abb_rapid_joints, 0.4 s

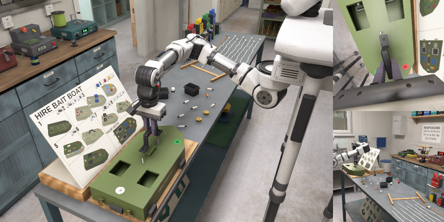R joints 12 109 -84 103 -70 92 2, 597 323 167, 0 -1 -100, 100 0 0, 17. Torso joints 630. Base. Camera 164 1028 790, 39 -74 -55, -89 -45 -2
MoveAbsJ [11.9,109.3,-84.3,103.1,-69.9,91.6,2.3], vmax, fine, tool0;
g_MoveTo 16.8;
Set_torso [630.0];
Set_base [0.0,0.0,0.0];

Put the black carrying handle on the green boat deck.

MoveAbsJ [8.9,109.1,-85.4,101.7,-70.4,90.8,3.5], vmax, fine, tool0;
g_MoveTo 0.0;
Set_base [0.0,-0.1,0.0];
